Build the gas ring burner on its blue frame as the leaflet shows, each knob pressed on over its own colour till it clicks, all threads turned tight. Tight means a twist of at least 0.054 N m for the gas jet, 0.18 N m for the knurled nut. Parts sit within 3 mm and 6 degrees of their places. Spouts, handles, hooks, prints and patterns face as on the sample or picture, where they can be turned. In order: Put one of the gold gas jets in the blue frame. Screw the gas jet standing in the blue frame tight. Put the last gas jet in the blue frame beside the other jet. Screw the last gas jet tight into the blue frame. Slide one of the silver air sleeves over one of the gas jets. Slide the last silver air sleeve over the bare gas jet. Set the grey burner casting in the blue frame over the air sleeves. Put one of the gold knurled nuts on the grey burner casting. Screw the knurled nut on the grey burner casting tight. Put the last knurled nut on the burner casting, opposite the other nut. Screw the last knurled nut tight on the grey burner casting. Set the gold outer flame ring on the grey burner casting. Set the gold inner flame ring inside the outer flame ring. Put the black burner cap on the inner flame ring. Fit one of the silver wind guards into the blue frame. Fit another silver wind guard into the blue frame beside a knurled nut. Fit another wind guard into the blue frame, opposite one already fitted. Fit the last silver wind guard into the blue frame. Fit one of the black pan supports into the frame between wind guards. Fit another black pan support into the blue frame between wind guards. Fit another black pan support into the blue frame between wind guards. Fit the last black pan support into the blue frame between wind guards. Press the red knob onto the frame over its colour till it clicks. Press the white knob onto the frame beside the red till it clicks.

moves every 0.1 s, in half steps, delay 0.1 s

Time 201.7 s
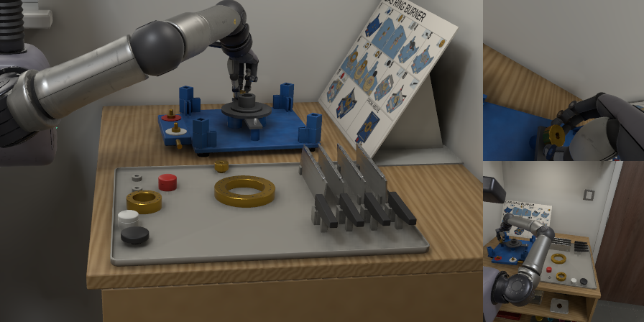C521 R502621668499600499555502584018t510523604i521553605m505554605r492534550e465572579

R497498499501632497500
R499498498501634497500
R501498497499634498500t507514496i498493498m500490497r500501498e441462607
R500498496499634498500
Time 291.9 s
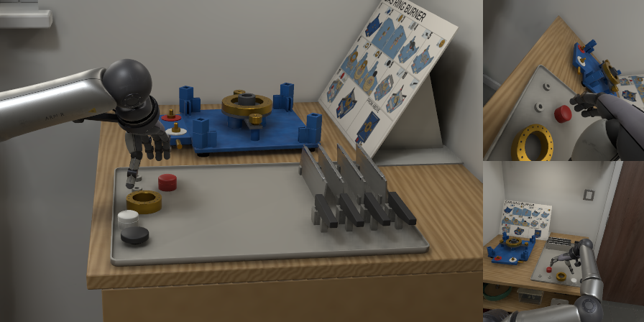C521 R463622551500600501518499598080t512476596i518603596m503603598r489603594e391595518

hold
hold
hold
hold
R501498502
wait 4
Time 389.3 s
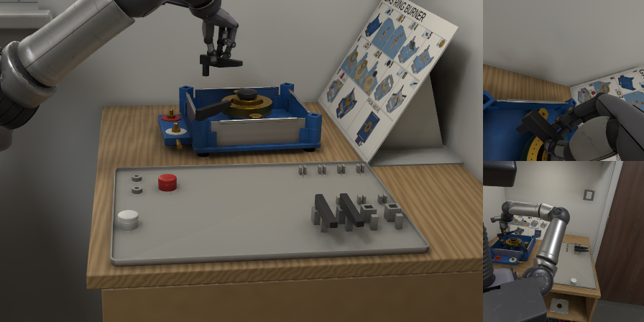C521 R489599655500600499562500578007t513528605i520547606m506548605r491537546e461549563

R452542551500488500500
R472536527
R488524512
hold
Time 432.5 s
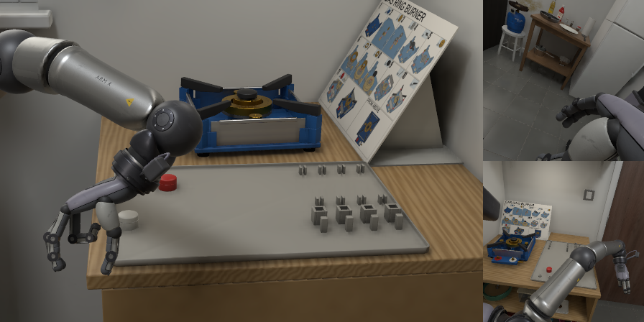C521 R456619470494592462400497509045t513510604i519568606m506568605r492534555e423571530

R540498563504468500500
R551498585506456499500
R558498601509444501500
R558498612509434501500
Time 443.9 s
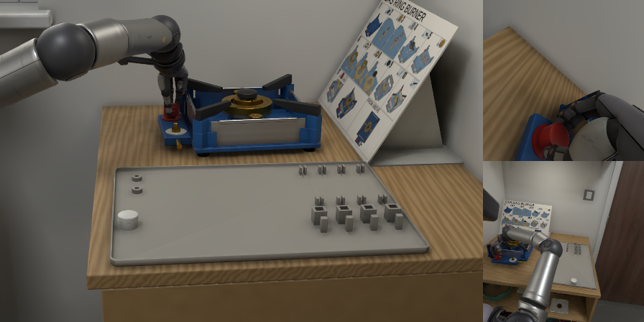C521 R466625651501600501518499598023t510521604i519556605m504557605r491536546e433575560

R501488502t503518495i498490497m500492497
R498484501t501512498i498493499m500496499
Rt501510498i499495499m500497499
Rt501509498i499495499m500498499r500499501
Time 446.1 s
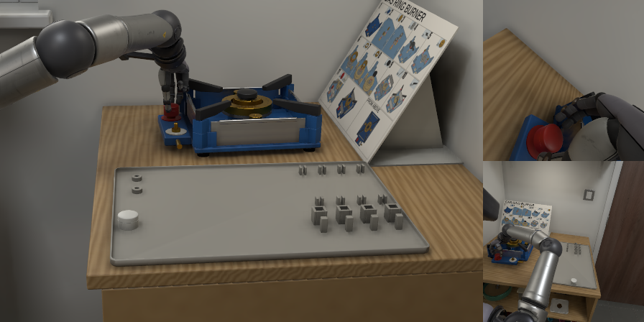C521 R467623651501600500518500598042t512512604i520567605m505567605r492534555e433574560

R498498501
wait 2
R498482501t500498500i500502500m500502500
R497464499
R496440491
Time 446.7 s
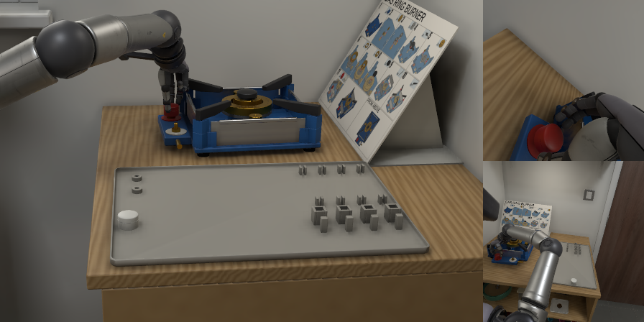C521 R467622651501600500518500598042t512512604i520567605m505567605r492534555e433574560

R497430477
R496440450500498500500
R494464420500496500500
R493488392498494501500e488506401
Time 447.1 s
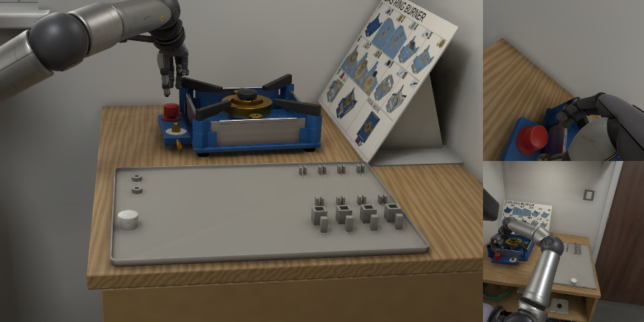C521 R466612647501600500518499598045t512511604i520568605m505568605r492534555e431570558

R493504375498494501500e484518385
R491510367498494501500
R490512365500492500500
R490512365500492500500
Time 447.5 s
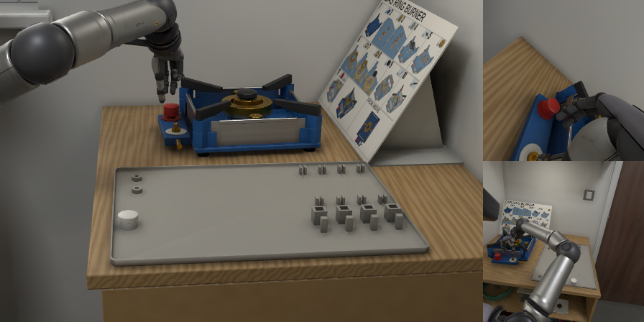C521 R465612625501600500515500599045t512510604i520568605m505568605r492534555e427573535

R490512365498492501500
R492512364498494501500
R493512366498494501500e452548407
R491512367498492501500
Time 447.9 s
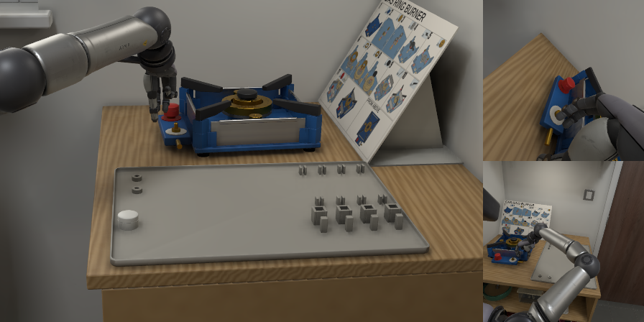C521 R464614605501600500511500599045t512510604i520568605m505568605r492534555e421577521

R491514367498492501500
R491514367498492501500
R493512366498494501500
R492512364498494501500
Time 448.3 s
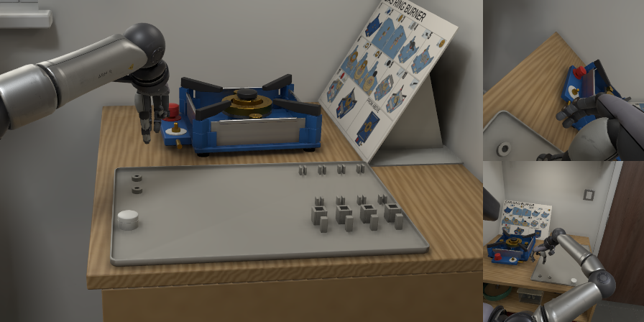C521 R463616582501600500507500600045t512510604i520568605m505568605r492534555e412586508

R492512364498494501500
R492512364500492500500
R491512367500492500500
R494512372498492501500
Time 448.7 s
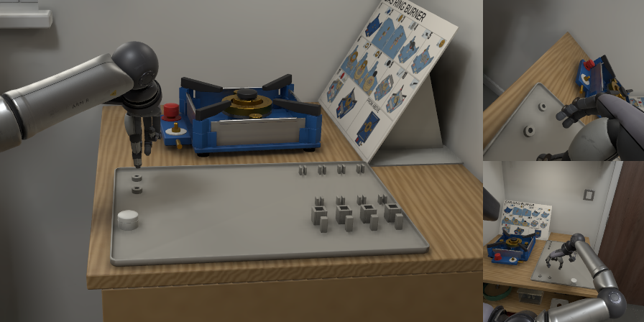C521 R461618559501600500503500600045t512510604i520568605m505568605r492534555e402593499

R493512381498494501500
R495514402
R495514426498496501500
R497510458
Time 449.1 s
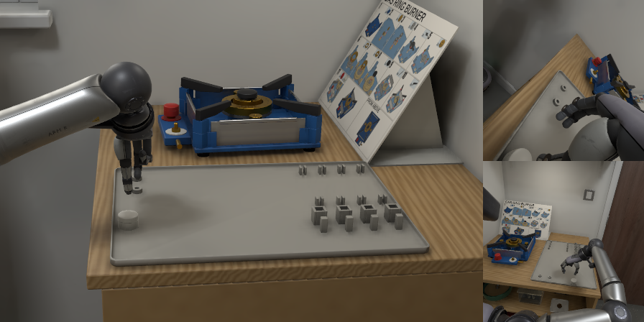C521 R460620538501600500499500600045t512510604i520568605m505568605r492534555e396599496

hold
R498500496
hold
hold
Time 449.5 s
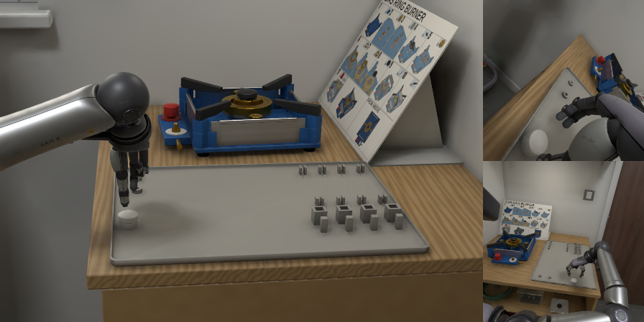C521 R460622532500600500498500600045t512510604i520568605m505568605r492534555e395600495

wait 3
R502498504
hold
R502498504
hold
hold
R499510503i500499500m500499500
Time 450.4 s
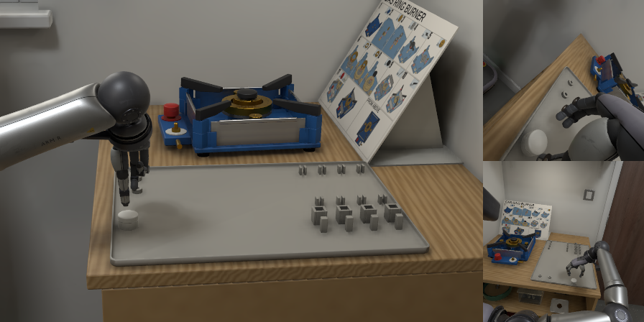C521 R460622533500600500498500600045t512510604i520568605m505568605r492534555e395600495

R500524504501500502500
R500540504
R500546504
R499542503
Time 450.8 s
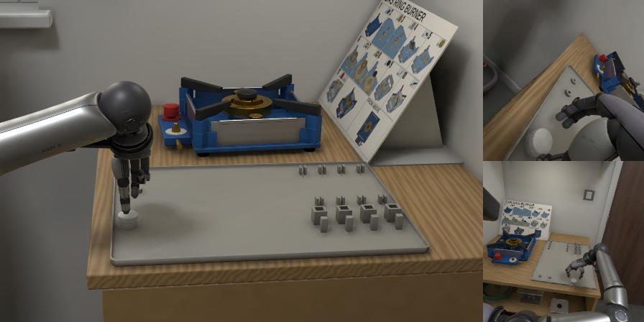C521 R460626533499600500498500600045t512510604i520568605m505568605r492534555e395601495

R498532501
R498518501
hold
R501502502
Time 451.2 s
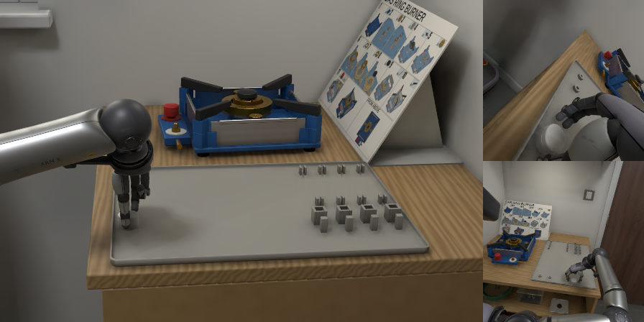C521 R460631533499600500498500600045t512510604i520568605m505568605r492534555e393602495

hold
hold
R499498503
Rt501509500i500491500m500492500
R499500503t501512500i500488500m500488500
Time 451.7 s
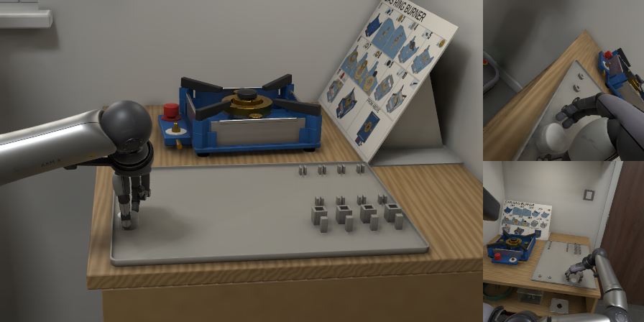C521 R460632533499600500498500600041t512512605i520565606m505566605r492534555e394602495

Rt500512500i500488500m500488500
Rt500504500i500494500m500495500
Ri499498499m500499499
Rt501510497i499496498m500497498r500500498
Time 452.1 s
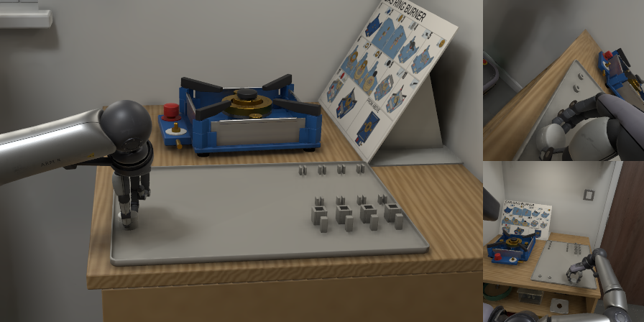C521 R460632533500600500498500600027t512518605i521557606m505557606r492534555e394602495

Rt502517495i499493498m500494497
Rt502518495i499492498m500493497r500500497
R499498503i499491498m500492498
R499482503r500500498
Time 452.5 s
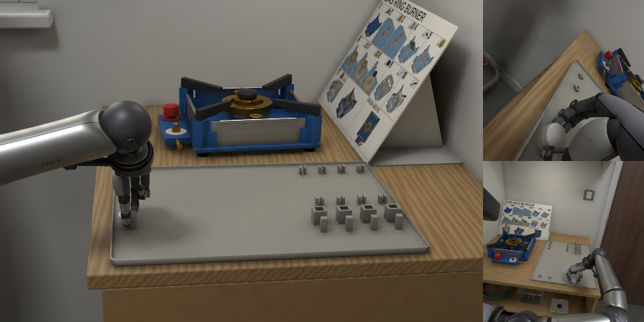C521 R460632533499600500498500600025t513520604i520557605m505557605r492534552e394602495

R500464504r500500498
R502444519m500491497r500500498
R504438540
R506448576r500500498
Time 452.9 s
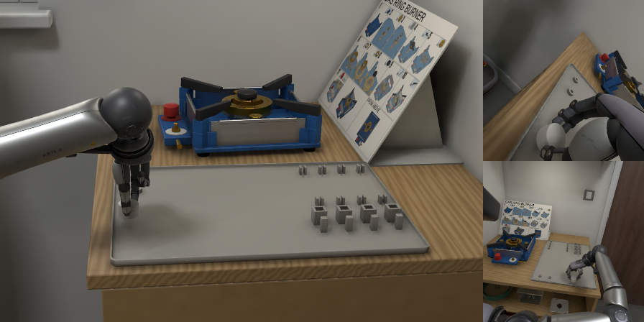C521 R460626534499600500498500600024t513520604i521557605m505557605r492534550e394601495

R510464606
R513478627e546470526
R513484638r500501499e553466534
R512486641
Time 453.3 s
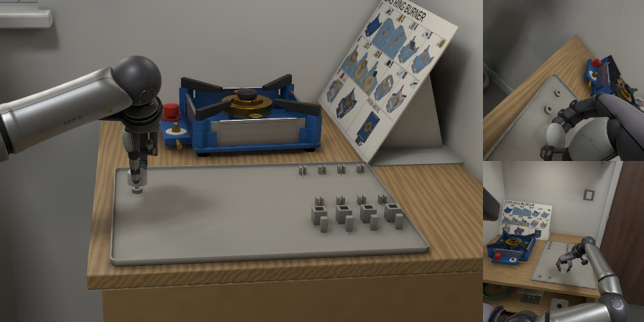C521 R462620551499600500498500600024t513520604i521557605m505557605r492534549e400595498

R513484642
R512484641r500501499
R512484641
R514486640
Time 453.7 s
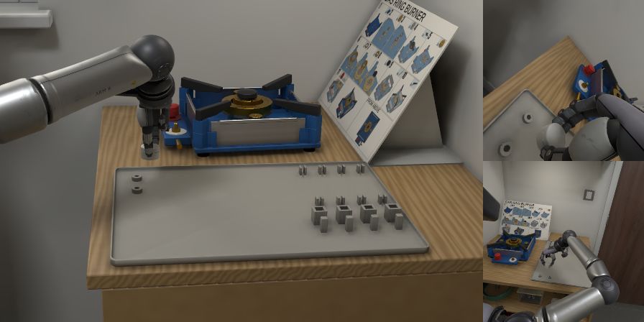C521 R465617575499600500498500600024t513520604i521557605m505557605r492536548e410588506

R514486640
R515486642e558466586
R512484641e557470593
R512484641
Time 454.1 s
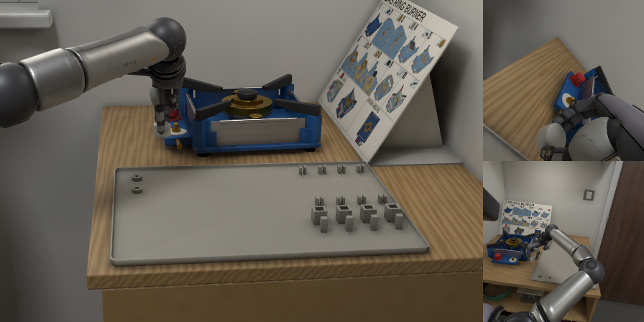C521 R468615598499600499498501600024t513520604i521557605m505557605r492536547e421580519

R511486639
R510494631
R509508613
R507524582
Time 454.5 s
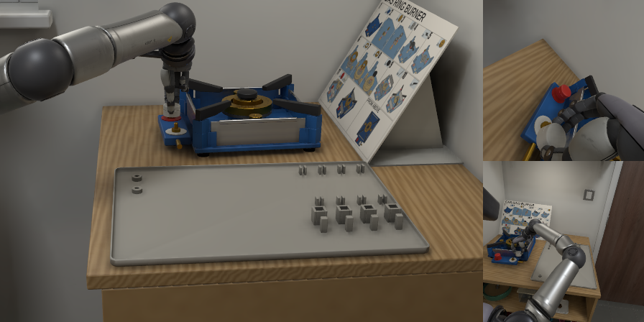C521 R470614623499600500498500600024t513520604i521557605m505557605r492536547e431576540

R504536550
R501530523
hold
R497504503
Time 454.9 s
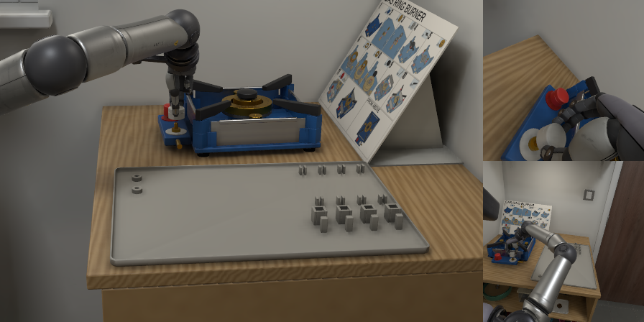C521 R471619629499600500498500600024t513520604i521557605m505557605r492536547e432577545

hold
R498500501
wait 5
R497504499
R498508496499500498500
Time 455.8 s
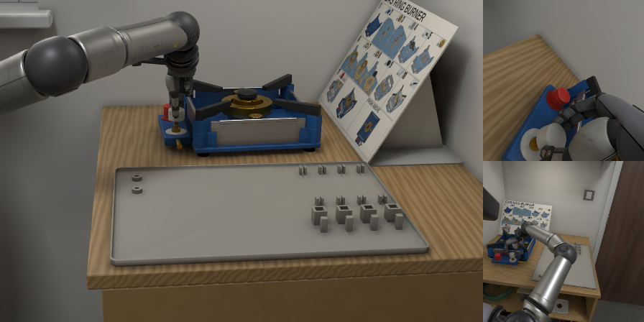C521 R471619629499600500498500600024t513520604i521557605m505557605r492536547e433577545

R499510498
R498510501
R498510501
R496510502
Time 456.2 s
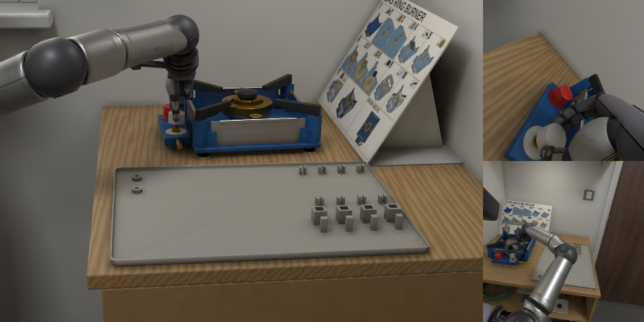C521 R471621629500600500498500600024t513520604i521557605m505557605r492536547e433577545

R498510501
R498512501
R498510501t503517496
R498508501
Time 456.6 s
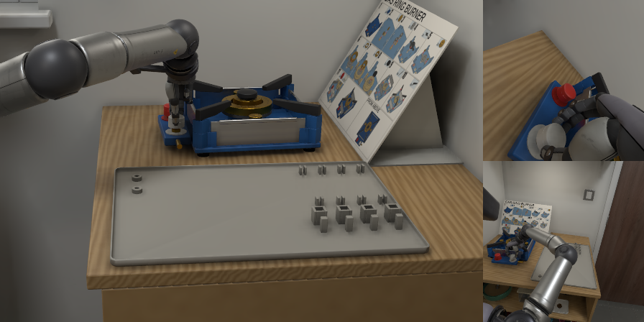C521 R471623629500600500498500600024t513520604i521557605m505557605r492536547e433578545

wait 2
R499504503t502522493i498488496m499489495
R497506503t504536484i497480493m499482492r500500501
R496508502t506547472i496474489m499477487e503510497
R498512501t506547471r499500500
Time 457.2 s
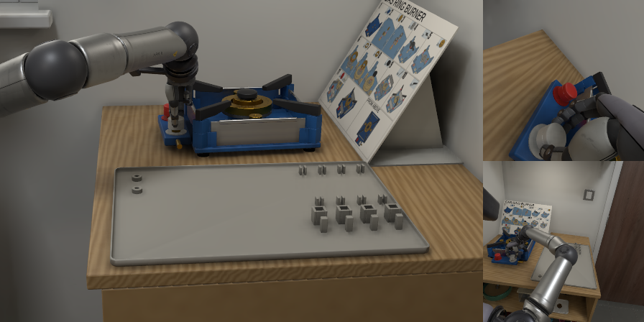C521 R471624629500600500498500600023t514520604i520556605m505556605r492536548e433578544

R498520501500500500500t506548470i496474488m499476487
R501528502t506547471i497472488
R499532503
R499536503
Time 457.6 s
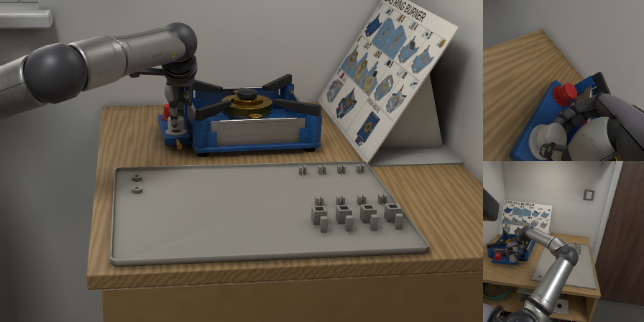C521 R471624629501600501498499600022t515521604i521556605m505556605r491536547e433579544

R498538501
R499538503
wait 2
R498524501
R498514501
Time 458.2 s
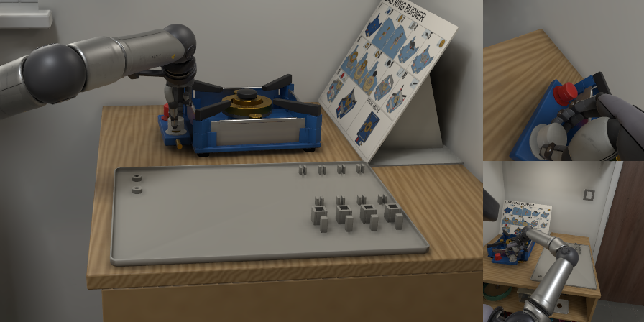C521 R471624629502600502499498600023t514520604i521555605m506556604r491536547e433579544

R499506503
R499502503
hold
hold
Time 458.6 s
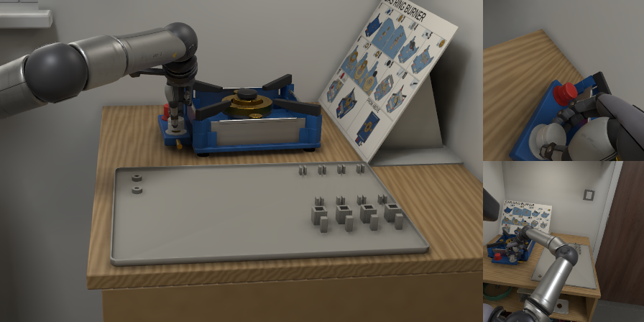C521 R471624629500600500498500600022t514520604i521555605m506556605r491536547e433579544

R498504501
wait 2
R498502501t504543476i495477490m498478489r500501499
R498500501t503537482i496481492m498481491
R496498502t502530488i494486495m498485494r500501498
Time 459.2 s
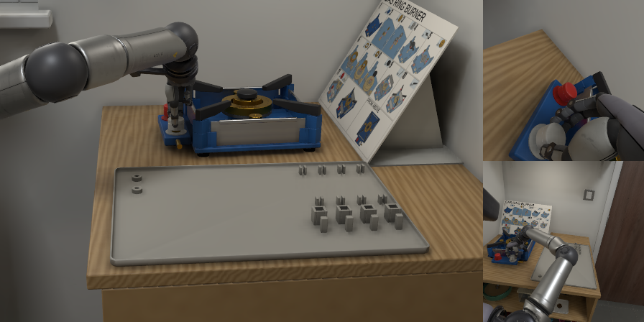C521 R471624629500600500498500600021t514521604i526552605m506556605r491536547e433579544

R499494503t502522493i492492497m500489496
R502490504t502514497i496494499m502492498
R501488502t502510498i498495499m501494498
R501488502t502509498i499495499m500495498r500500501
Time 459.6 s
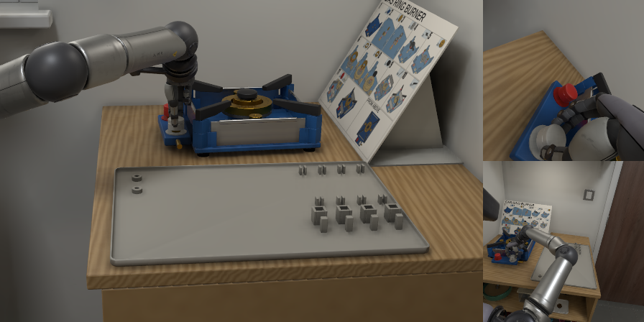C521 R471623629500600500498500600024t513519605i521555606m505557606r491537545e433579544

Rt501507498i499496498
Rt501506499i499496499m500496498r501499503
Ri499497499m500497499
Rt500505499r500499503
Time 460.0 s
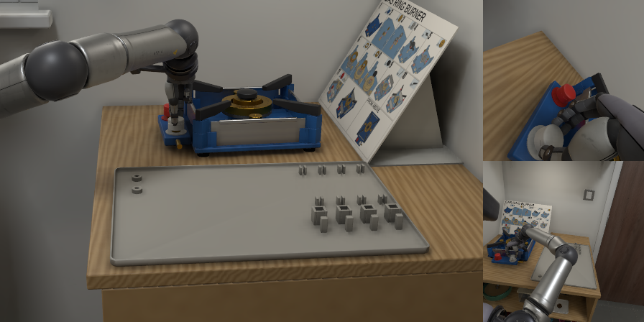C521 R471622629500600500498500600024t514519605i521556606m505556605r491536548e433578544

Rr500499503
R498496501t500502500i499498500m500499500r500500501
R498494501t500500501i500499500m500500499r500501498
Rt500498500i500501500m500501500
Rt500497500i500503500m500503500
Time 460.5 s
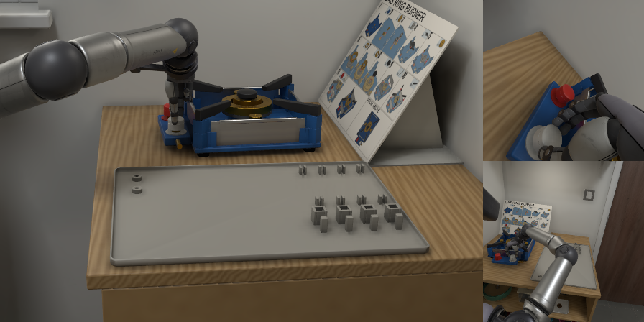C521 R471622629500600500498500600026t514518605i521557606m505557605r491536549e433578544

Rt500496499i500504499m500505500
Rt500493500i500509500m500509500r500499502
Rt499496500i500508500r500499504
Rt499498500r500499504
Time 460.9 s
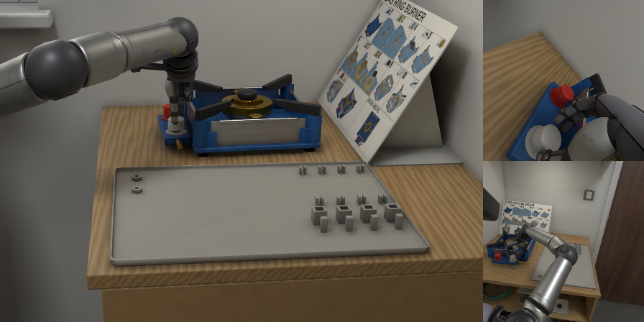C521 R471622629500600500498500600040t514512605i521565606m505565605r491535550e433578544

Rr500499504
Ri499500500r500499504
R498494501t499493500i499507500m500507500
R498486501t499491500i500509500m500509500
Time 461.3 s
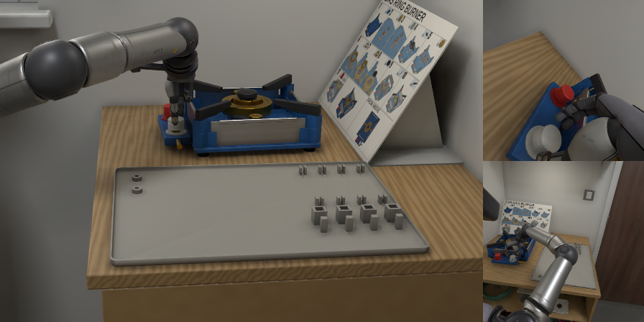C521 R471622629500600500498500600045t513510605i520568606m505568605r492534555e433578544

R498466501
R497444497
R495422487
R493406473
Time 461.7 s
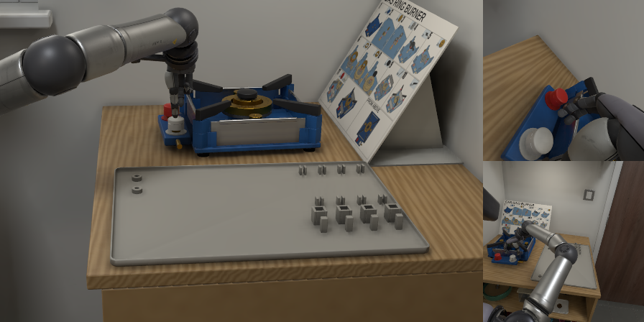C521 R471616629500600500498500600059t512503605i520575606m505575605r491534555e432576545

R489402453e477474473
R484406433e473478457
R483420418e470486445
R480436413e468490440
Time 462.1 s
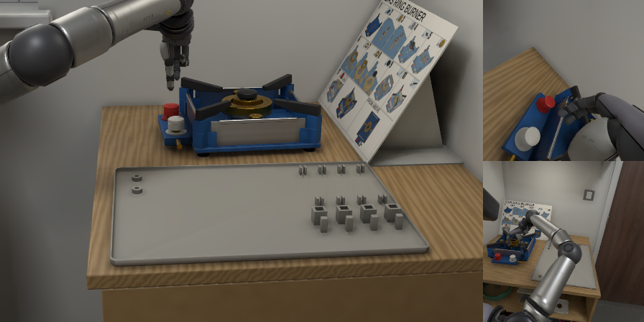C521 R469599618500600500498500600060t512503605i520576606m505575605r491534555e427571538

R482452421e473496446
R485468439
R490482461
R496490480
